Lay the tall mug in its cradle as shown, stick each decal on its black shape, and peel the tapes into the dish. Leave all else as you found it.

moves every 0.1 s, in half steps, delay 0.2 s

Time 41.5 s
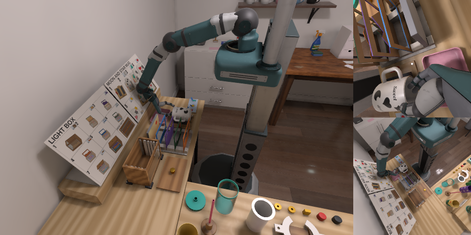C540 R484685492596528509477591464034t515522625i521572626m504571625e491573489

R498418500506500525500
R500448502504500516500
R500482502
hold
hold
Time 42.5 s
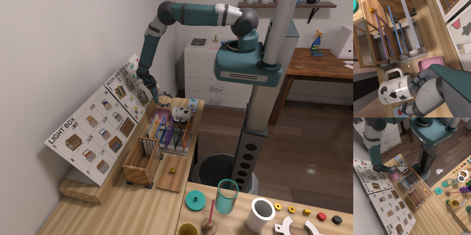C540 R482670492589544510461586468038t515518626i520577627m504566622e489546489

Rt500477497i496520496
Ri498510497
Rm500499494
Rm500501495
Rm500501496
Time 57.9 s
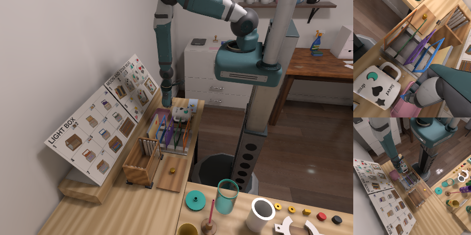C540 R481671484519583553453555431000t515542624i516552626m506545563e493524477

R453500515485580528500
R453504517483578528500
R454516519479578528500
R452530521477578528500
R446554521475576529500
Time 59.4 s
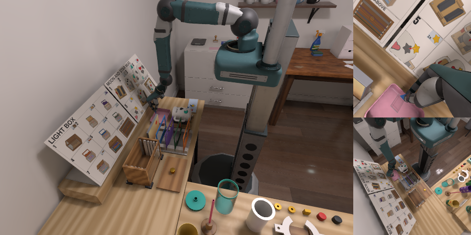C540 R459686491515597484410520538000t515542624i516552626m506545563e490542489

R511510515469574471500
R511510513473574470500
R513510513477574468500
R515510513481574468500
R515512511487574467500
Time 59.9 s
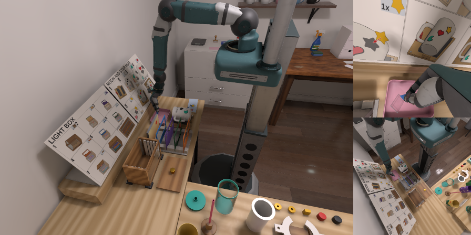C540 R461688492516585449457552573000t515542624i516552626m506545563e490544493

R515512509491576465500
R513512509495574464500
R513530505499562468500
R510548503501550472500
R506554499502528484500
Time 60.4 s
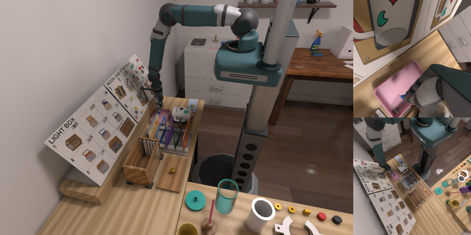C540 R465693494501577437529560575000t515542624i516552626m506545563e490552496

R500548498
R500528498
R500510498500500500500
hold
hold
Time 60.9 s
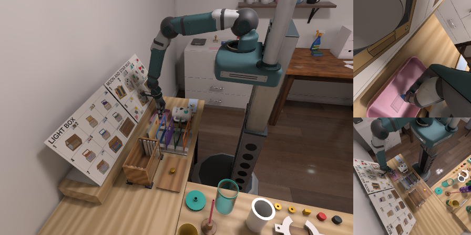C540 R465703495499578437542557570000t515542624i516552626m506545563e491563495

R500498500t503510496i502489496
Rt501504499i501496499
Rt500499500i500501500
Rt500497500i500503500
Rt500495500i499505500
Rt500490500i498511499m500501503
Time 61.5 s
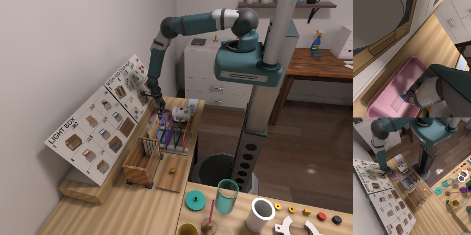C540 R465702494499578437542557571000t515540625i517553626m506545563e491563495

Rm500500505
Rt500495500i499506500m500499508
Rm500499505
hold
R500494500t500502500i500498500m500499505
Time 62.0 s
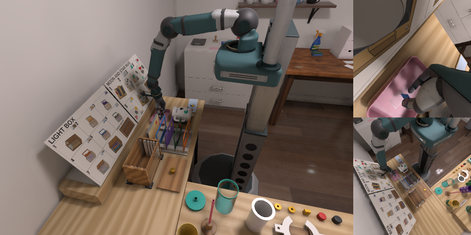C540 R465702494499578437542557571008t515531625i515564626m506544570e491563495

R502466500t501506499i501495499m500499504
R504434502500498502500t501508498i501494498m500500502
R517414512497486508500t500504499i500496499
R536412521495470513500t500498500i500501500m500500501
R551428529494452521500t499494501i499504501
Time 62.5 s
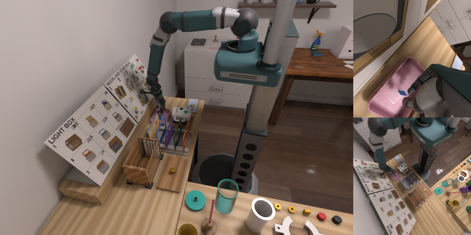C540 R466693495499578437540558571000t516537623i516559624m506544573e491549497

R558450535496438524500
R557470533500430526500
R553486527504428524500
R550494523508428521500t500499500i500501500
R548498521514428521500
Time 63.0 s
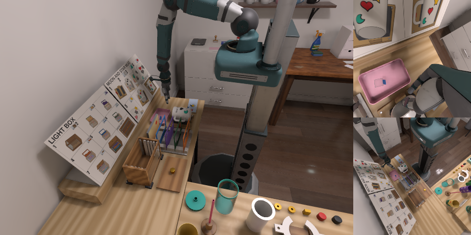C540 R483678504518579441479562576006t515532624i515562625m506543574e498532506

R548500521516428519500
R550502521519428514500
R552508523523428514500
R559520525527430511500
R565544528529440507500
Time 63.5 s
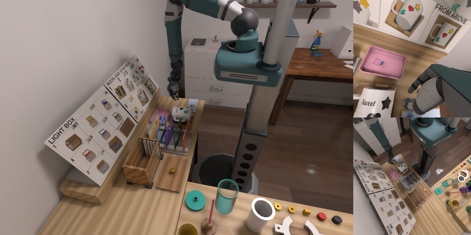C540 R495678510534589471429545554007t515531624i515562625m506543574e502530513

R565562528527452505500
R540544518516472502500
R515516507
hold
hold
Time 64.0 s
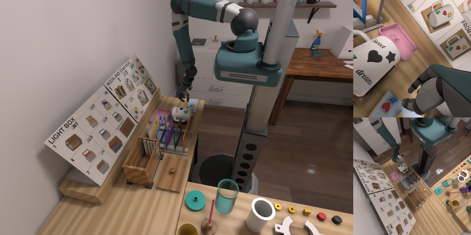C540 R509689517535594505409532527007t515531624i515562625m506543574e504543521

R500500502500500500500
hold
R502506502496518502500
R506518503486548505500
R511526507481566508500
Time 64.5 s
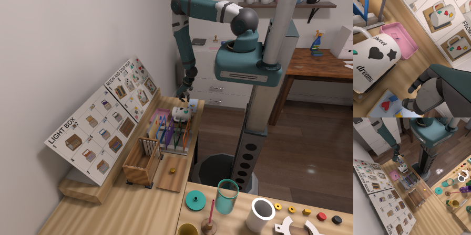C540 R509689517534594504410532528007t515531624i515562625m506543574e504544521

R513528507479572508500
R513530505481570508500
R512534503484560506500
R512534503490542503500
R510530501496518502500
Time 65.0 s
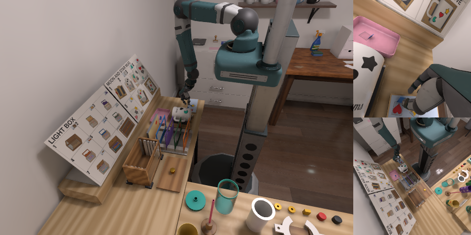C540 R511696517519593470439535571007t515531624i515562625m506543574e508552527

R508520499
R504508500500500500500
hold
hold
Rt500504500i500496500
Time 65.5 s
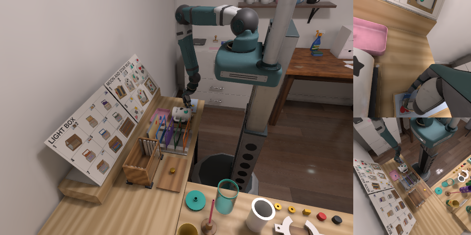C540 R513702517514592465449537577007t515531624i515562625m506543574e509557528

hold
R500500500t500504500
Rt500504500i500496500
Rt500504500i500496500
Rt500504500i500496500
Rt500504500i501495500
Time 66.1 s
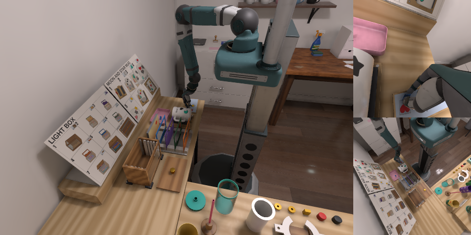C540 R513702517514592465449537577000t515536624i516557625m506543574e509557528

Rt500504500i501495500
R500484500t500499500i500501500
R500456500500498500500t500498500i499504500
R497426492502480496500t501505499i501494498m500500499
R494406480503454488500t501511497i502490496m500500497
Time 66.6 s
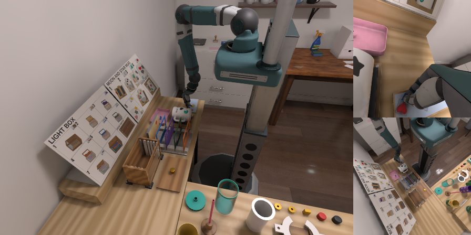C540 R513699517514592465448537577000t515539624i517553626m506543574e509552528

R491406473502434482500t501515495i502487495
R489420467502424480500m500500497
R491438467500420480500t502516494m500500497
R493458469500420482500t502515495i502491496m500500497
R493476469500418482500i502489495m500500497
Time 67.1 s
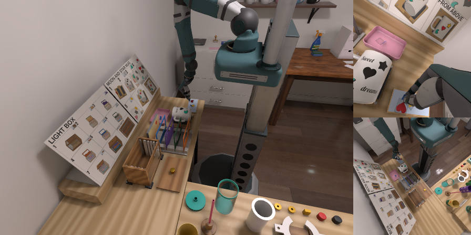C540 R512676512540590482421544543000t515539624i517550625m506543571e506527517

R495488468498418482500
R495494470498418484500t502512496i502487495m500500497
R497498472497420486500
R499500472497420486500
R499500472495418486500m500500497
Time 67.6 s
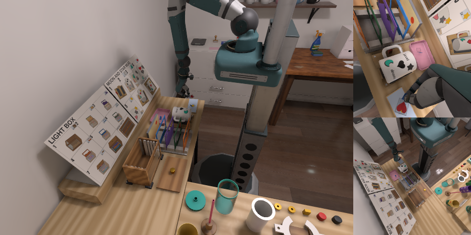C540 R512671505553582520421557477000t515541624i517552625m506544567e501523506

R501500474493418487500
R504502476493420487500
R504502476491420487500m500501499
R504500478489420489500
R504498478487420489500
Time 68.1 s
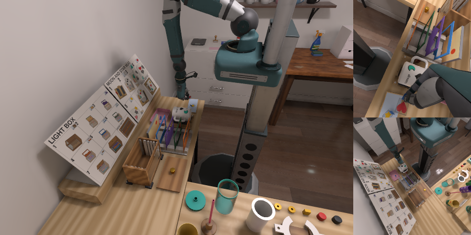C540 R511671499534579551468561428000t515541624i517551625m507544564e496524495

R504498480487420487500
R504498480485420487500
R502498480483422488500
R502498482481422488500
R502500482477422488500
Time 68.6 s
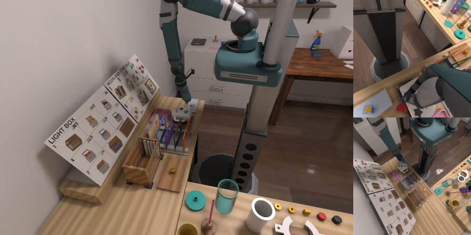C540 R511671492498585552542548423000t515541624i517551625m507544563e494525486

R502500482475422488500
R500498482473422489500
R501498486477440490500
R499500492489474495500
hold
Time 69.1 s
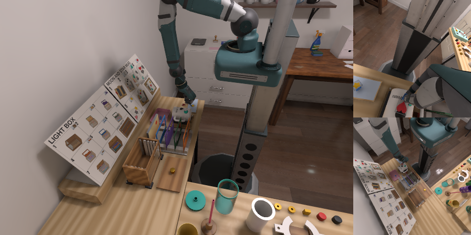C540 R511671487480595524586529459000t515541624i517551625m507544563e493525483

hold
hold
R488514505504508498500
R479528510506516497500
R483528510504514498500
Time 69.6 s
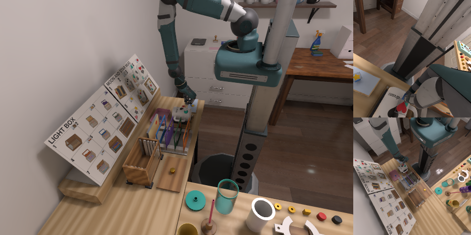C540 R510672486481596522588526461000t515541624i517551625m507544563e492527483

R490520505502508498500
R496510502
hold
hold
R502502500500502504500
